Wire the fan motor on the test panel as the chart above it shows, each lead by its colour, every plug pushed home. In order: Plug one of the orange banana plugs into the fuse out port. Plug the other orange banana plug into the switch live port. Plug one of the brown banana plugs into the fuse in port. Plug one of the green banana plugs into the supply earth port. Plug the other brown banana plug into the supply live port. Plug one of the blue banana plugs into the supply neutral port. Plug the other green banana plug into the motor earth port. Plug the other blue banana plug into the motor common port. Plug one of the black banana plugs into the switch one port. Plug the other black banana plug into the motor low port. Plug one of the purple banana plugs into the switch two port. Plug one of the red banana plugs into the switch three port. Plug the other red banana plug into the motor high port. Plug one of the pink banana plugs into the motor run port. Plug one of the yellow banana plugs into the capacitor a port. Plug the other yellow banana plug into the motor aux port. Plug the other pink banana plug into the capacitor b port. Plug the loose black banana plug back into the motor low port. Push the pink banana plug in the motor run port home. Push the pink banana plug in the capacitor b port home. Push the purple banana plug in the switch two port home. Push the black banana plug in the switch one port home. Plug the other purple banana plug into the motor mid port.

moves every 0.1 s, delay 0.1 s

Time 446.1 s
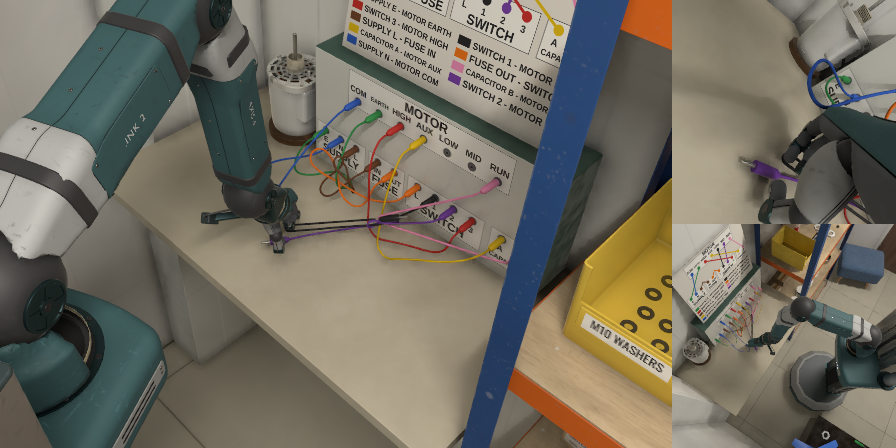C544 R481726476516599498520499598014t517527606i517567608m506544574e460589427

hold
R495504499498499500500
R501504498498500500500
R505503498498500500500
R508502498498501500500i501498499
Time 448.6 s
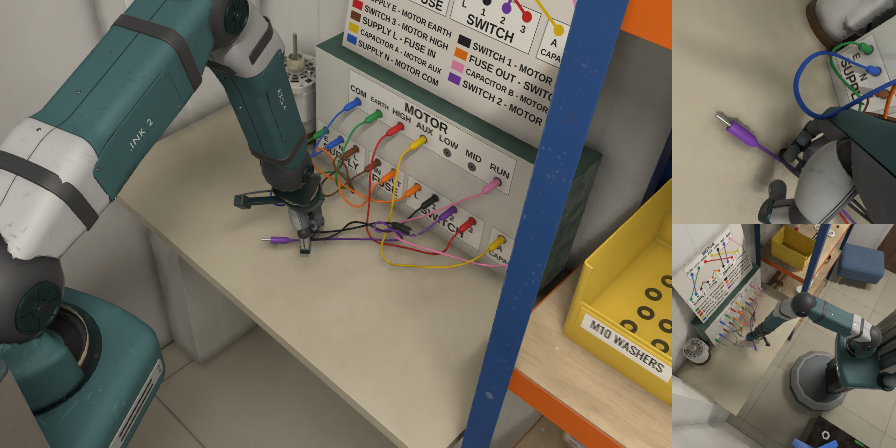C544 R492727473513596475517522596014t517527606i517567608m506544574e466589425

R500500500500500500500
R498500500
R496500501500499500500
R494501502
R494501501500498500500
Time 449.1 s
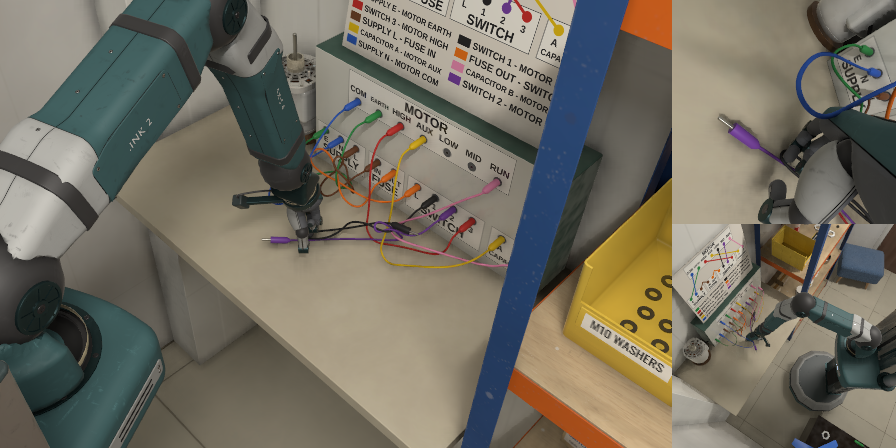C544 R490727474513596475515522596014t517527606i517567608m506544574e465589425

R494501501
R494500501
R494500502500499500500
R494500502500498500500
R494500502
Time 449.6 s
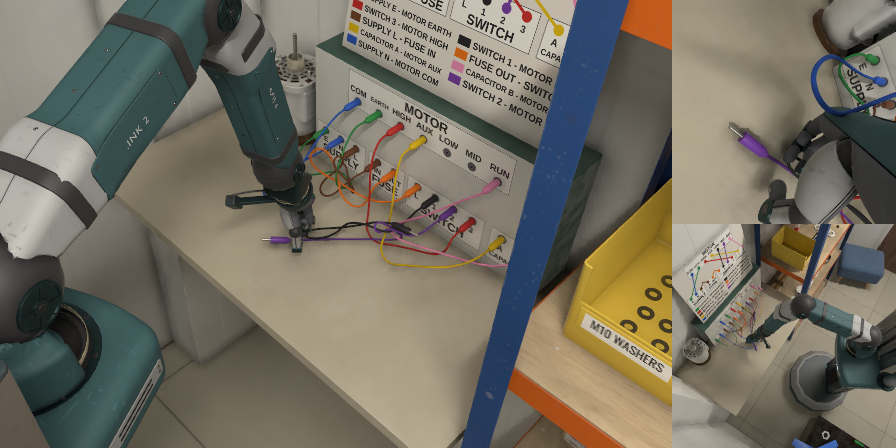C544 R488727474514596476513522597014t517527606i517567608m506544574e464589426

R494500501500499500500
R494500501500499500500
R494500501500499500500
R494500502500499500500
R494500502500498500500
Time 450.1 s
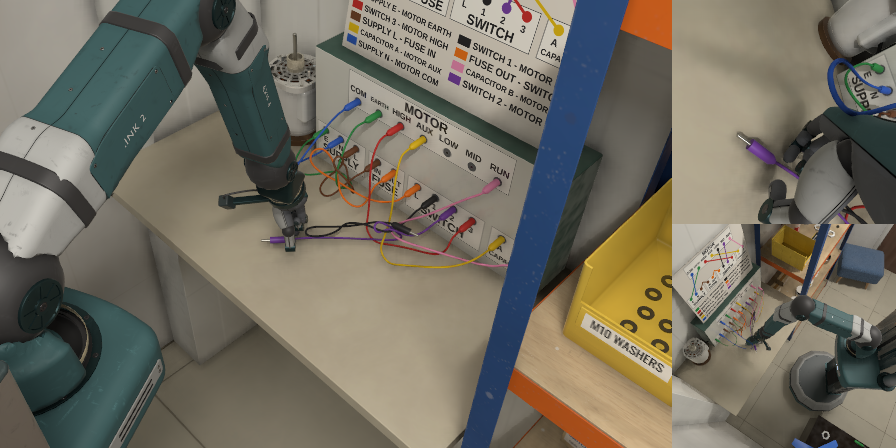C544 R484727475515596476511522597014t517527606i517567608m506544574e462589427

R494500501
R494500501500499500500
R494500501500499500500
R494500501500499500500
R494500501500499500500
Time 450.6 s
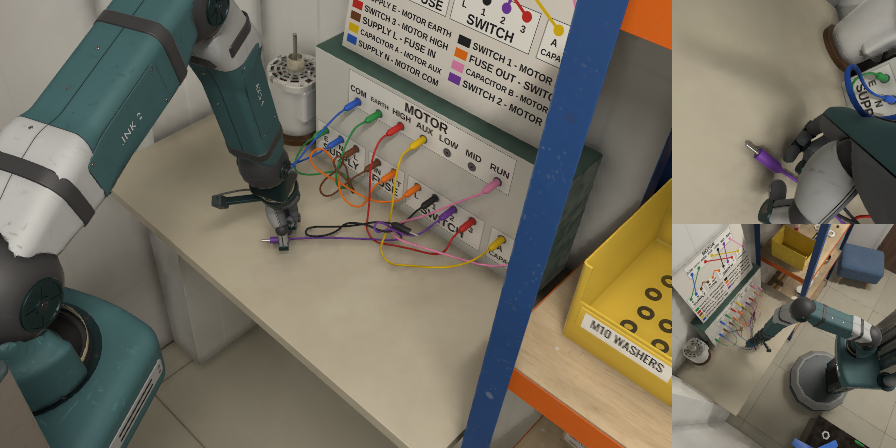C544 R482727475515596476509522597014t517527606i517567608m506544574e460589427

R493500501500498500500
R493500501
R494500501500499500500
R494500501500499500500
R494500501500499500500
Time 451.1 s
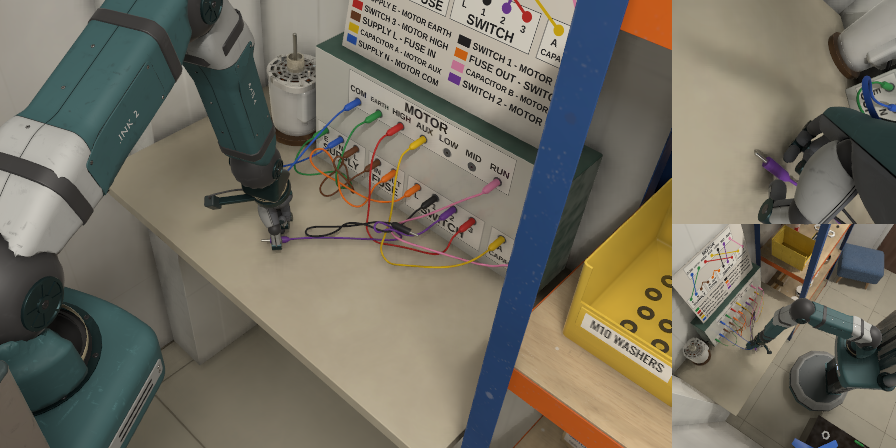C544 R478727476516596477507522597014t517527606i517567608m506544574e459588428

R494499500500499500500
R494499500500499500500
R494500501500498500500
R493501501
R493500500500499500500
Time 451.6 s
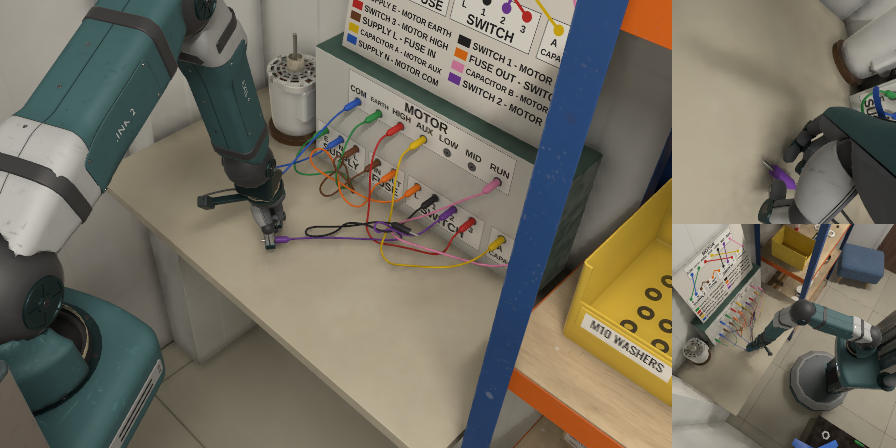C544 R475727476517596477504522597014t517527606i517567608m506544574e457588429

R494500500500499500500
R494500500500499500500
R494500501500499500500
R495500501500499500500
hold
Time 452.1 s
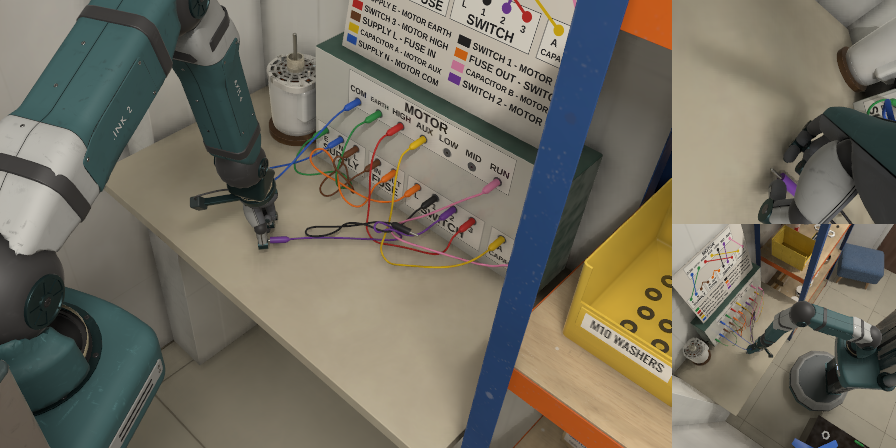C544 R472727476517596478502522597014t517527606i517567608m506544574e455588429

hold
R499499499501501500500
R496495492503507502500
R492489484507514505500
R491484475511523508500
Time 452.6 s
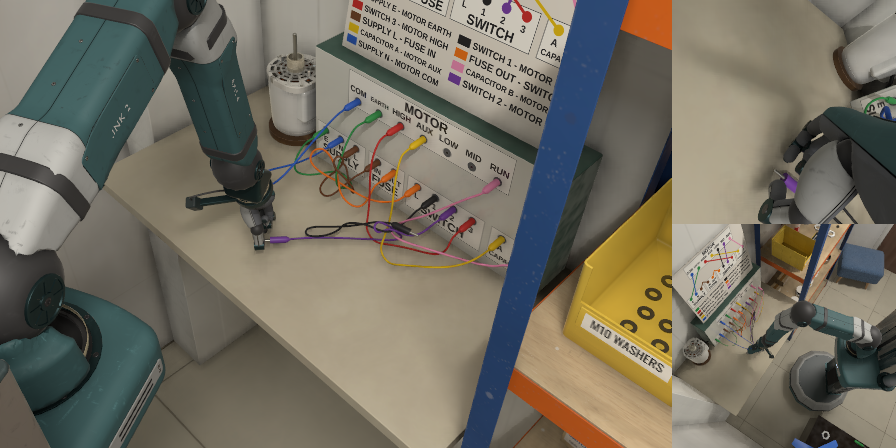C544 R470725473512597481511518598014t517527606i517567608m506544574e455585428

R494480470515529510500
R506480471516532511500
R517482475515532511500
R519486481512526510500
R514491487508518507500
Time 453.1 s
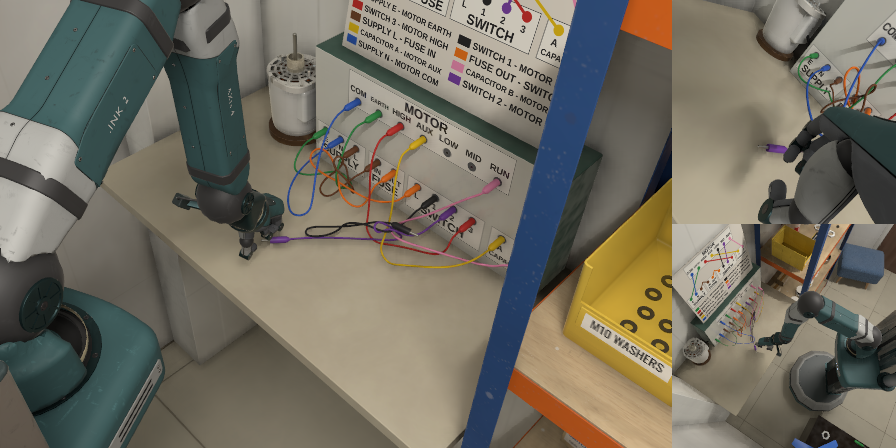C544 R473716461489599506558501582014t517527606i517567608m506544574e460576421

R508496494504509503500
R504499497
hold
R501500500500500500500
hold
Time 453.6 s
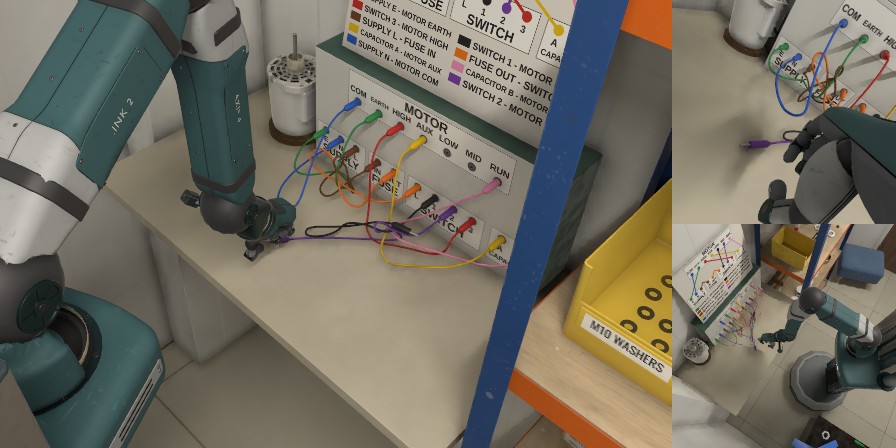C544 R475715460487599511564500577014t517527606i517567608m506544574e461576420

R500500500
hold
hold
hold
hold
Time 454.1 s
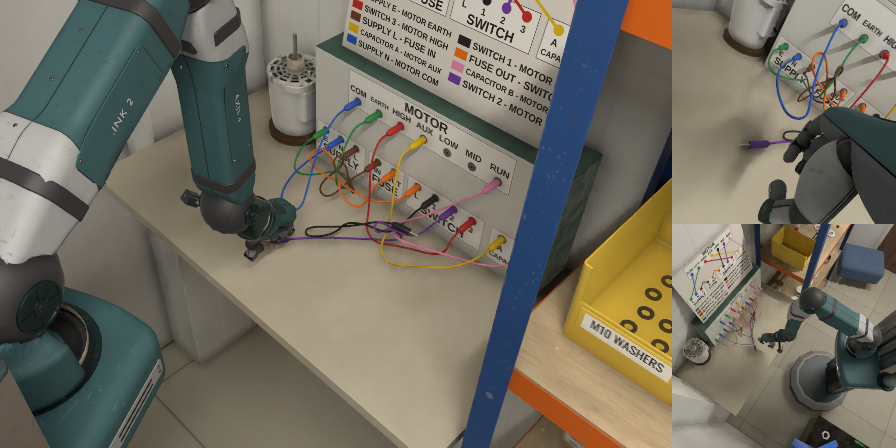C544 R475715460487599511564500577014t517527606i517567608m506544574e461576420

R501500501499499500500
R506503504494497500500
R512506508488494501500
R517508511484492502500
R520508513481490502500
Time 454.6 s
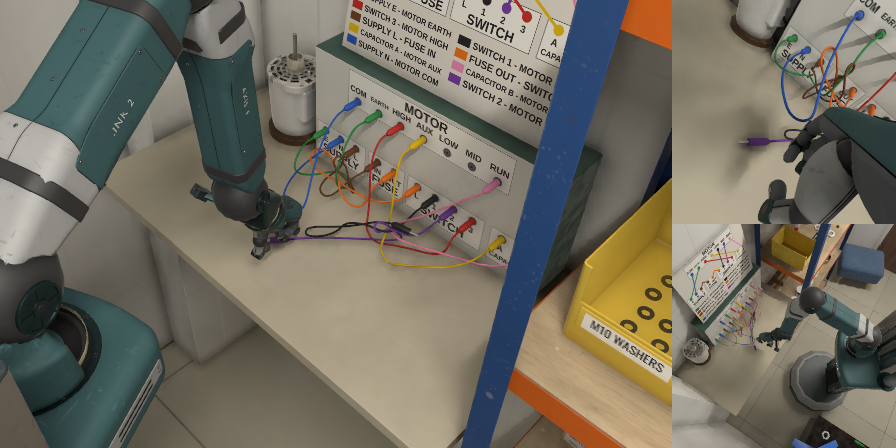C544 R479717462486599496558512580014t517527606i517567608m506544574e462576420

R521509515482489503500
R521508516484490503500
R519507518490494502500
R516507520496498501500
R512511518
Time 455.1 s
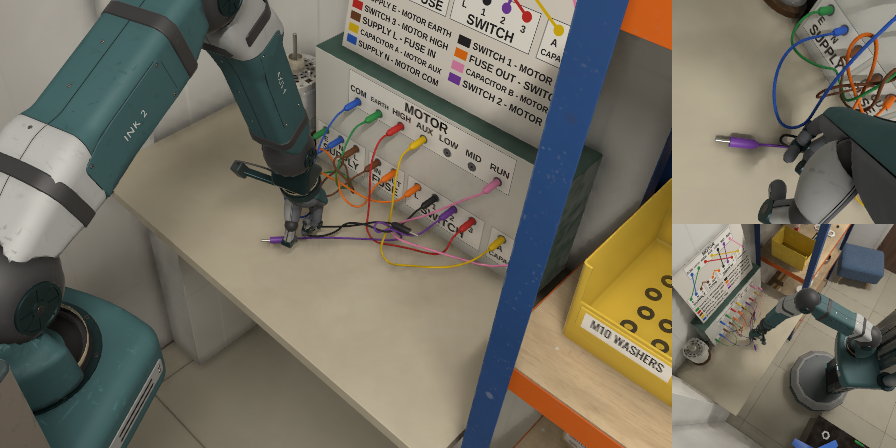C544 R488721470484595472546533582014t517527606i517567608m506544574e466585423

R510516514
R506517508
R502514503
R500508501
R500503500
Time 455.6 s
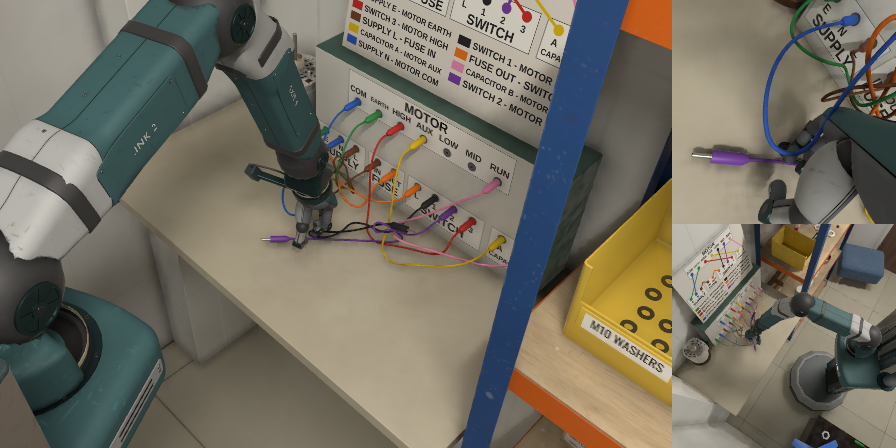C544 R491728474484595472547532582014t517527606i517567607m506544574e468592425

hold
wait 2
R498501500
R495502501499499501500i499502501
R494502502499498500500
R493502502499498500500
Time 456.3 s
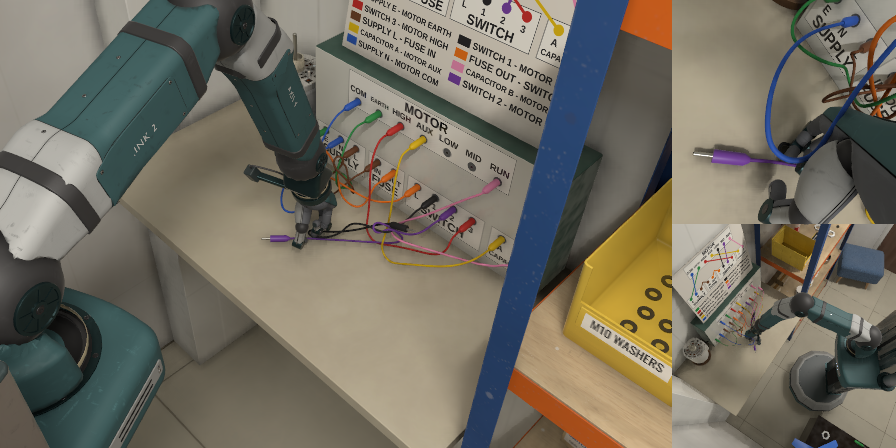C544 R490728475484595472546532583014t517527606i517567607m506544574e467592425

R492502501
R492502501499499501500
R493502502499498500500
R493502502499498500500
R493502502
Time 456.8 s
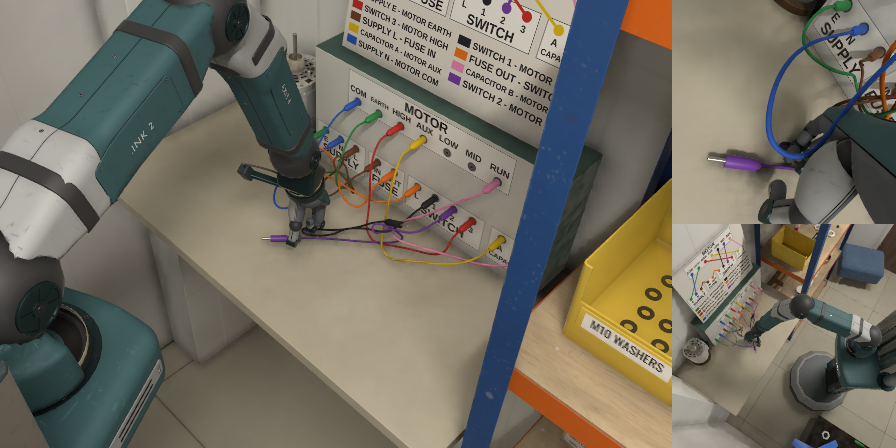C544 R488728476485595472544532584014t517527606i517567607m506544574e465592426

R492503502499498501500
R492503502
R492503501
R502500500500500500500
R504500499i500501501
